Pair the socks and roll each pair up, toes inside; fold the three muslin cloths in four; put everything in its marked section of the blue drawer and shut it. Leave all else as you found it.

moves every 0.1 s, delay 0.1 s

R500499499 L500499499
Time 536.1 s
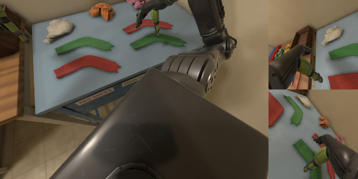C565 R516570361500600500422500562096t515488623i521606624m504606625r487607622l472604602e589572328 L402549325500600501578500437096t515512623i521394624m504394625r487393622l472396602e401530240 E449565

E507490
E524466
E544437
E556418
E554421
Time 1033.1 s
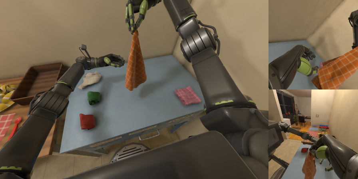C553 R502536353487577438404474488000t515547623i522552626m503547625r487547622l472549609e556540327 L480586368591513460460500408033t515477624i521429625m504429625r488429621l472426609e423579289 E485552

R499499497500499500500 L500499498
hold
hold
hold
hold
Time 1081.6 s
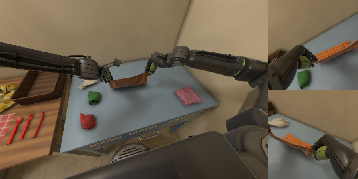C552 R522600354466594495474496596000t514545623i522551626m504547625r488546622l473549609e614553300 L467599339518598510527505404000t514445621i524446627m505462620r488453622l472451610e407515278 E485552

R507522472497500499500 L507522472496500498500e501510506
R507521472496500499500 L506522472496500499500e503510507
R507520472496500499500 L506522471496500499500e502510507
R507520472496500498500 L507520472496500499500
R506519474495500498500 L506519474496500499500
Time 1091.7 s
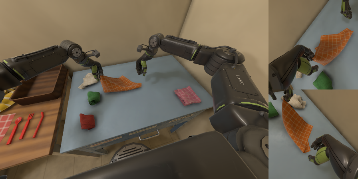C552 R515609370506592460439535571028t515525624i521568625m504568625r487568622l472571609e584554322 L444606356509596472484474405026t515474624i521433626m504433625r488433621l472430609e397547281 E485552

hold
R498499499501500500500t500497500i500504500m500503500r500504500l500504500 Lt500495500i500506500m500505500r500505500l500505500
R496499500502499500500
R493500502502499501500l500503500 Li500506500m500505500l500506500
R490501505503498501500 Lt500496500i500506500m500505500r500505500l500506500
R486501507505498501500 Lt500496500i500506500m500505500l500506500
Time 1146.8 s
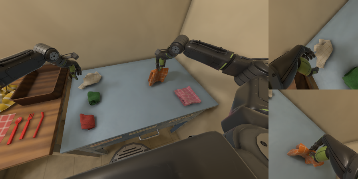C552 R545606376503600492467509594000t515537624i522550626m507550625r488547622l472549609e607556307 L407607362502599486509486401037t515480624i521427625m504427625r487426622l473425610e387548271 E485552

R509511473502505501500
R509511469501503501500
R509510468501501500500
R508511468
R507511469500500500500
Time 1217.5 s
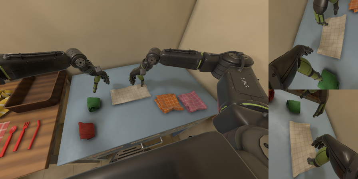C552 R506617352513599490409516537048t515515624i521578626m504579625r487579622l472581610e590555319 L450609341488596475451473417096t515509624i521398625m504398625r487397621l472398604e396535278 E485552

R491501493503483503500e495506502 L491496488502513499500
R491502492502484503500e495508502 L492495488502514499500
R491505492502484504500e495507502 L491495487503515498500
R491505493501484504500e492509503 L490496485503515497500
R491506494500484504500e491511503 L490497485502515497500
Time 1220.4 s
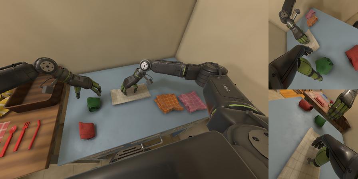C552 R495632346500600500404500472048t515515624i521578626m504579625r487579622l472581610e582570321 L437607323492600497404491473096t515509624i521398625m504398625r487397621l472398604e378547258 E485552

R500505499
R500502499
R500502499
R501502499
R501502499
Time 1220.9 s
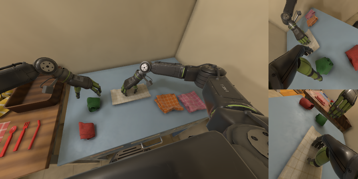C552 R495634346500600500404500472048t515515624i521578626m504579625r487579622l472581610e582571320 L437607323492600497404491473096t515509624i521398625m504398625r487397621l472398604e378547258 E485552

R501503499
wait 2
Ri501501499
hold
R501502499
Ri500501500
Ri500500501m500500501
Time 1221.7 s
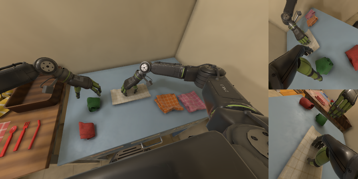C552 R495634346500600500404500472048t515515624i521579625m504579625r487579622l472581610e581571321 L437607323492600497404491473096t515509624i521398625m504398625r487397621l472398604e378547258 E485552

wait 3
Rt500505500i500495500m500495500r500495500l500497500
hold
Ri500494500m500495500r500495500l500497500
Rt500505500i500494500m500495500r500495500l500496500
Ri500494500m500495500r500495500
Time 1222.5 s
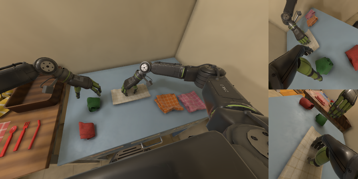C552 R495634346500600500404500472041t515518624i521573626m504573625r487574622l472578610e581571321 L437607323492600497404491473096t515509624i521398625m504398625r487397621l472398604e378547258 E485552

Rt500505500i500494500m500495500r500495500l500496500
Rt500505500i500494500m500495500r500495500l500496500
Rt500505500i500494500m500495500r500495500l500496500
Rt500505500i500493500m500495500r500495500l500495500
Rt500506500i500493500m500495500r500495500l500495500
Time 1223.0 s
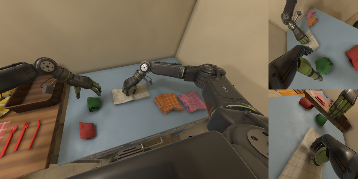C552 R495634346500600500404500472030t515522625i521566626m504566625r487566622l472572610e581571321 L437607323492600497404491473096t515509624i521398625m504398625r487397621l472398604e378547258 E485552

Rt500506500i500493500m500495500r500495500l500494500
R501502499t500506500i500493499m500495500r500495500l500494500
Rt500507500i500492499m500495500r500495500l500494500
Rt500507500i500493500m500495500r500495500l500494500
Rt500508500i500494500m500495500r500495500l500494500
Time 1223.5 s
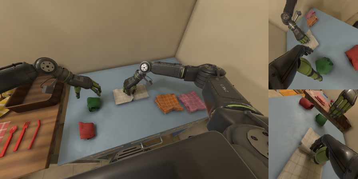C552 R495634346500600500404500472015t515528625i521556626m504559625r487558622l472563610e581571321 L437607323492600497404491473096t515509624i521398625m504398625r487397621l472398604e378547258 E485552

Rt500508499i500493499m500495500r500495500l500494500
Rt500505499m500494500r500495500l500494500
Rt500504499m500494500r500494500l501494499
Rm500493499r500495500l501494499
Rt502520494i498492497m501496497l500495500
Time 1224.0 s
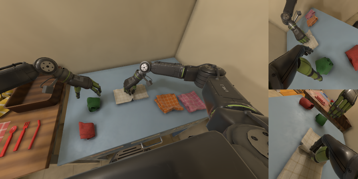C552 R495634346500600500404500472005t515530626i522550625m504551626r487550622l472553609e581571321 L437607323492600497404491473096t515509624i521398625m504398625r487397621l472398604e378547258 E485552

Rt504536485i497484493m501492495
Rt507548473i497476487m501489492
Rt507546474
Ri496477487m500488493
Rm497488494
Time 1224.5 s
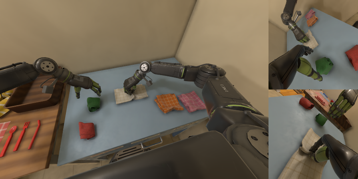C552 R495634346500600500404500472000t513535624i521548625m508550625r487547622l472549610e581571321 L437607323492600497404491473096t515509624i521398625m504398625r487397621l472398604e378547258 E485552

hold
R501502499
R501503499
hold
hold
R501502499
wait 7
R501503499
hold
R501502499
hold
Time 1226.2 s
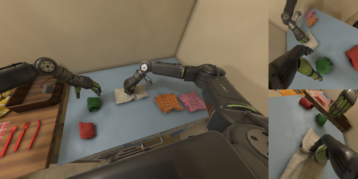C552 R495634346500600500404500472000t513536624i522548625m507551625r487547622l472549610e581571321 L437607323492600497404491473096t515509624i521398625m504398625r487397621l472398604e378547258 E485552

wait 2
R501499499
R501497499
R501494499
R501489499
R501484499500501499500
R500480499500502499500
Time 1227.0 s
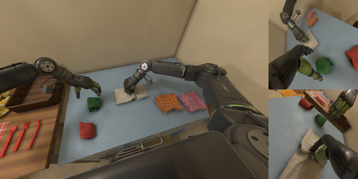C552 R495632346500600500404500472000t512537624i522548625m507551625r487547622l472549610e582570320 L437607323492600497404491473096t515509624i521398625m504398625r487397621l472398604e378547258 E485552

R500476499501504499500
R501473499500505499500
R501472501500506499500
R500472501500508499500e502483502
R500473501500510498500
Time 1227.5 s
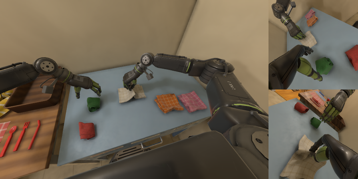C552 R495619346502600500402502480000t512537624i522548625m507551625r487547622l472549610e584564321 L437607323492600497404491473096t515509624i521398625m504398625r487397621l472398604e378547258 E485552

R501475501500511498500
R501478501500512498500
R501480502500513498500
R500483502500515498500
R500485503500516498500
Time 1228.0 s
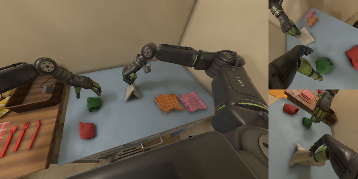C552 R495606347505600499400505501000t512537624i522548625m507551625r487547622l472549610e586555321 L437607323492600497404491473096t515509624i521398625m504398625r487397621l472398604e378547258 E485552

R501486503500516498500
R501487503500516498500
R501489503500516499500e500489500
R500491503501516499500e500489500
R500492504501516499500e497491501
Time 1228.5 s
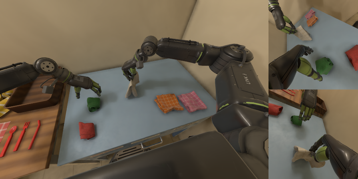C552 R496600349507600497405508531000t512537624i522548625m507551626r487547622l472549610e587550321 L437608323492600497404491473096t515509624i521398625m504398625r487397621l472398604e378547258 E485552

R500494503500516499500e497493501
R501495504500517499500
R501496504500517499500
R500497504500516500500
R500499504500516500500
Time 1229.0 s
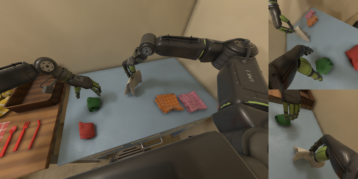C552 R496596352508600495421509561000t511537624i522548625m507551626r487547622l472549610e585545322 L437607323492600497404491473096t515509624i521398625m504398625r487397621l472398604e378546258 E485552

R500500504500517500500
R500500504501517500500
R501501503501516500500
R501501502500516500500
R500502502500516500500
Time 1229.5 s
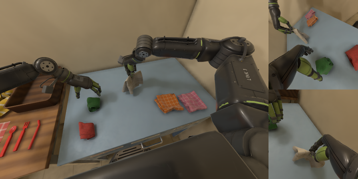C552 R496597354505600493442508581000t511537624i522548625m507551626r487547622l472549610e583545322 L437607323492600497404491473096t515509624i521398625m504398625r487397621l472398604e378546258 E485552

R500502502500515500500e491495503
R500502502500513500500
R500501502500512500500
R500501501500509499500
R501501500500507499500
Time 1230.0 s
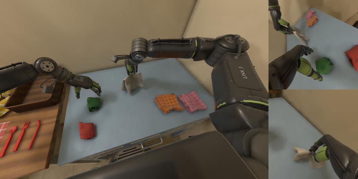C552 R495599356503600492467509594000t511538624i522548625m507551626r487547622l472549610e578543324 L437607323492600497404491473096t515509624i521398625m504398625r487397621l472398604e378547258 E485552

R501500500500505500500
R500500499500503500500
R500499499
hold
hold
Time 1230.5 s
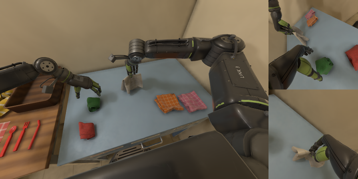C552 R495599356503600491473509596000t511538624i522548625m507551626r487547622l472549610e576543325 L437607323492600497404491473096t515509624i521398625m504398625r487397621l472398604e378546258 E485552

hold
hold
hold
hold
hold
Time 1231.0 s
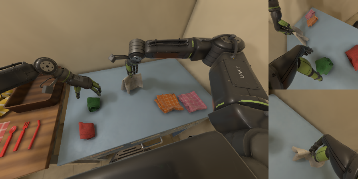C552 R495599356503600491473509596000t511538624i522548625m507551626r487547622l472549610e576543325 L437607323492600497404491473096t515509624i521398625m504398625r487397621l472398604e378546258 E485552

L500499501 B498500500
L500499503 B496500500
L499499505 B494500500
L499498506 B492500500
L498499508 B490500500
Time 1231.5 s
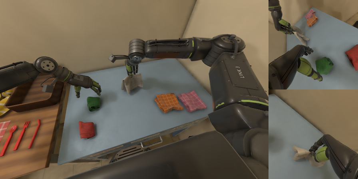C552 R495599356503600491473509596000t511538624i522548625m507551626r487547622l472549610e577543324 L437607324492600497404491473096t515509624i521398625m504398625r487397621l472398604e379547259 E485552

L498499510 B488500500
L497499511 B487500500
L497499512 B486500499
L496499513 B486500499
L496499514 B485500500
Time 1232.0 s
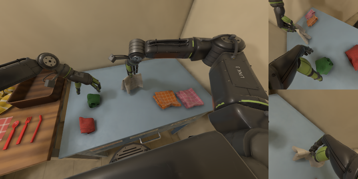C552 R495599356503600491473509596000t511538624i522548625m507551626r487547622l472549610e577543324 L435607331492600497404491473096t515509624i521398625m504398625r487397621l472398604e382548263 E485552

L496499514 B484500500
L497499514 B484500500
L497498513e508499510 B484500500
L496499513e508500510 B485500500
L496499512e508501510 B486500499
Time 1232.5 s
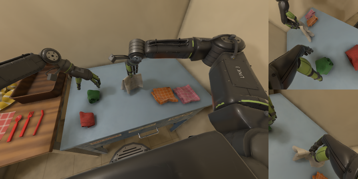C552 R495599356503600491473509596000t511538624i522548625m507551626r487547622l472549610e577543324 L433607338492600497404491473096t515509624i521398625m504398625r487397621l472398604e385548268 E485552

L497499512e508500509 B487500499
L498499510 B489500500
L498499508 B491500500
L498499507 B492500500
L499499505 B493500500
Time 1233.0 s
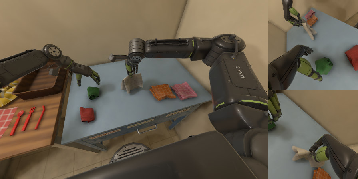C552 R495599356503600491473509596000t511538624i522548625m507551626r487547622l472549610e576543324 L430607345492600497404491473096t515509624i521398625m504398625r487397621l472398604e389549273 E485552

L500499502 B496500500
L500499500
hold
hold
hold
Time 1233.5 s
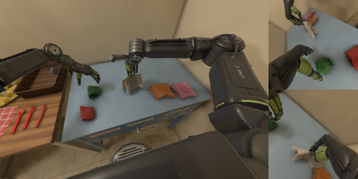C552 R495599356503600491473509596000t511538624i522548625m507551626r487547622l472549610e576543324 L430607347492600497404491473096t515509624i521398625m504398625r487397621l472398604e389549274 E485552

hold
hold
hold
hold
hold
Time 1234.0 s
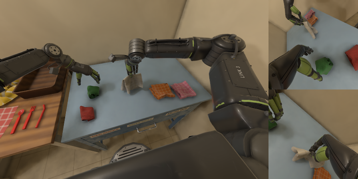C552 R495599356503600491473509596000t511538624i522548625m507551626r487547622l472549610e577543324 L430607346492600497404491473096t515509624i521398625m504398625r487397621l472398604e389549273 E485552

hold
hold
hold
hold
hold
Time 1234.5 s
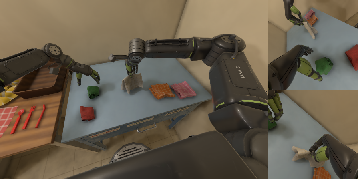C552 R495599356503600491473509596000t511538624i522548625m507551626r487547622l472549610e577543324 L430607346492600497404491473096t515509624i521398625m504398625r487397621l472398604e389549273 E485552

hold
hold
hold
hold
hold
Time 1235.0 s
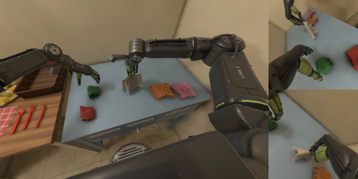C552 R495599356503600491473509596000t511538624i522548625m507551626r487547622l472549610e577543324 L430607346492600497404491473096t515509624i521398625m504398625r487397621l472398604e389549273 E485552

hold
R501499497
R501499495
R502498492499500500500
R504498489498500499500
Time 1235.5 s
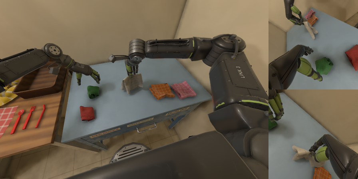C552 R495599355503600491473509596000t511538624i522548625m507551626r487547622l472549610e577543324 L430607346492600497404491473096t515509624i521398625m504398625r487397621l472398604e389549273 E485552

R504498485497500499500
R505498481497500500500
R506498478497500499500
R506498476496501499500
R506498474496500499500
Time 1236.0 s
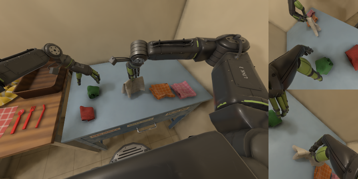C552 R498598346504599487473514595000t511538624i522548625m507551626r487547622l472549610e579543324 L430607346492600497404491473096t515509624i521398625m504398625r487397621l472398604e389549273 E485552

R507499474496500499500
R507500474496500499500e504496498
R507500474496500499500
R506501474496500499500
R505502476496500499500
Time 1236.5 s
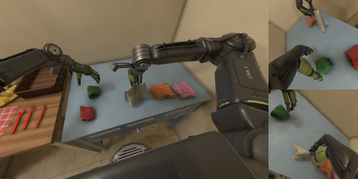C552 R501598332506598479473521594000t511538624i522548625m507551626r487547622l472549610e582542323 L430607346492600497404491473096t515509624i521398625m504398625r487397621l472398604e389549273 E485552

R505505480497500499500
R504508485497500499500
R502511491497500499500
R500513497497500499500
R499515504497500499500
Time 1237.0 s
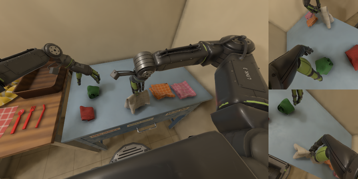C552 R503602323507596474474528593000t511538624i522548625m507551626r487547622l472549610e582544323 L430607346492600497404491473096t515509624i521398625m504398625r487397621l472398604e389549274 E485552

R497516509497500499500
R496517513497500499500
R495516517498500500500
R494516519498500500500
R495515520497500499500e491507504
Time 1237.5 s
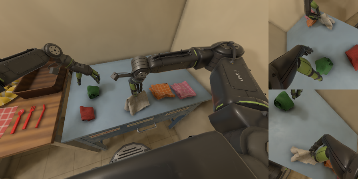C552 R501611329509594468474533591000t511538624i522548625m507551626r487547622l472549610e580549324 L430607346492600497404491473096t515509624i521398625m504398625r487397621l472398604e389549273 E485552

R494515521497500499500e490504504
R494515521498500500500
R494515521498500500500
R494514521497500499500
R494513521497500499500
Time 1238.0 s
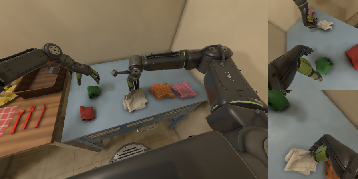C552 R498621342511592462475539589000t511538624i522548625m507551626r487547622l472549610e573554326 L430607346492600497404491473096t515509624i521398625m504398625r487397621l472398604e389549273 E485552

R494512520
R495511518499500500500
R496509515499501500500
R497507512499500500500
R498505510499500500500
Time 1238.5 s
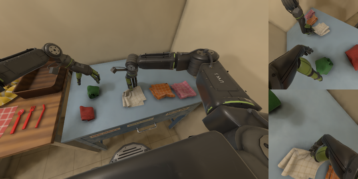C552 R495627351512590459476543587000t511538624i522548625m507551626r487547622l472549610e568557327 L430607346492600497404491473096t515509624i521398625m504398625r487397621l472398604e389549273 E485552

R498503507
R499502504
hold
hold
hold
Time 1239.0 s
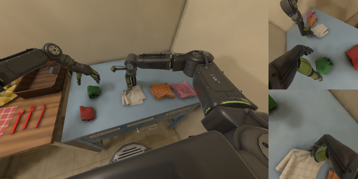C552 R494629355512590458476544587000t511538624i522548625m507551626r487547622l472549610e565559327 L430607346492600497404491473096t515509624i521398625m504398625r487397621l472398604e389549273 E485552

R500499499502500500500t509538480i497481490m498488494r500502500l500503500
R500500500503500501500t506518492i499498497m498501497r499512501l498511501
R500500500504500501500t504492500i500516502m498513499r500521501l499522501
R501500499504500501500t504482501i500524501m498517500r499525501l500523500
Rt504477502i499524500m499518500r501515499l502515499
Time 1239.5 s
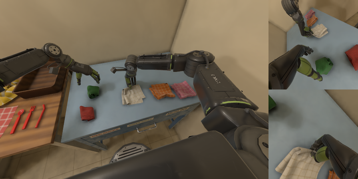C552 R494630355511592462475539589005t513538622i522557626m505559625r487563623l471564611e566559327 L430607346492600497404491473096t515509624i521398625m504398625r487397621l472398604e389549273 E485552

R501499499501500500500t501485501i499513499l502507499
Rt500496500i500504499m500505500
Ri500499500
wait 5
R501498500
R501496500501500500500
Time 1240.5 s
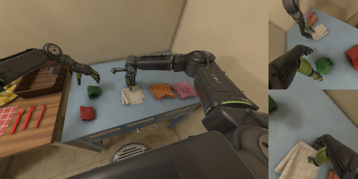C552 R494630355511593464475538589038t515520624i521573625m504573625r488573622l473575610e566559327 L430607346492600497404491473096t515509624i521398625m504398625r487397621l472398604e389549273 E485552

R501492501502500501500
R501490501e502493500
R502487501502498501500
R503484500503497501500
R504482500504496502500
